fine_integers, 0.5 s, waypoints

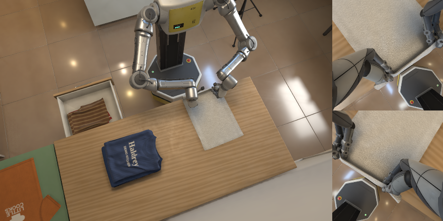R 508 -70 833, -70 9 -71, 72 9 -69, 2, tips 16 38 136, 25 55 136, 6 58 137, -11 51 132. L 506 105 832, -70 -9 -70, -71 9 70, 0, tips 17 -39 136, 27 -54 136, 6 -56 136, -12 -52 131. Base. Camera 1081 -469 2459, -31 11 -94, 33 94 0
50754,-7037,83253,-16851,-17722,5912,192,1635,3825,13593,2516,5522,13603,618,5751,13671,-1119,5139,13156,50629,10491,83186,16766,-17713,-6015,0,1655,-3945,13591,2748,-5432,13582,565,-5577,13571,-1172,-5172,13118,0,0,0

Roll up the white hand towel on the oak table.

52113,-7084,83097,-15970,-16763,6959,0,1955,6670,12553,2217,4197,13045,580,4732,13203,-1116,5207,13165,51986,10537,82985,16036,-16741,-6999,0,1985,-6666,12531,2146,-3901,12971,572,-4772,13189,-1173,-5161,13112,7,-11,1
